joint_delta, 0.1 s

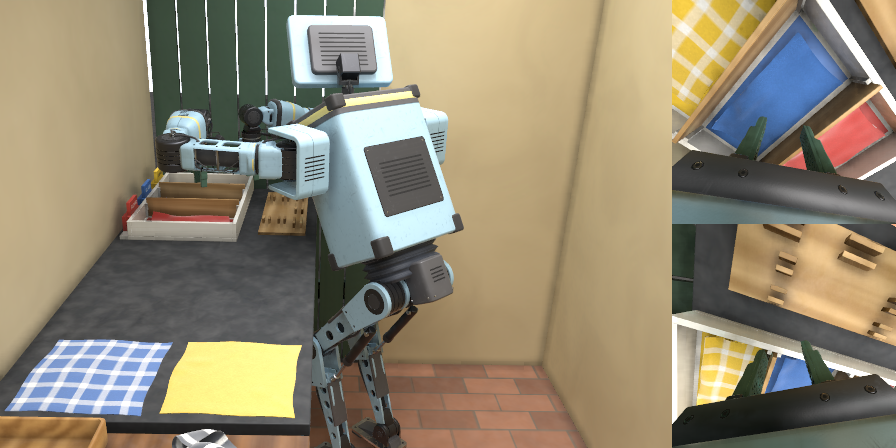R joints 120 -5 -84 69 88 -96 -8, 516 86 914, -1 -1 -100, -99 15 1, 47. L joints 120 48 -85 96 -89 96 -51, 546 274 917, 0 0 -100, -99 14 1, 47. Torso joints 362. Base. Camera -1282 1279 1569, 70 -62 -36, -65 -76 3

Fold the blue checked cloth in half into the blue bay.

R501498500500500499502500 L500503500502500499499500 B484520527
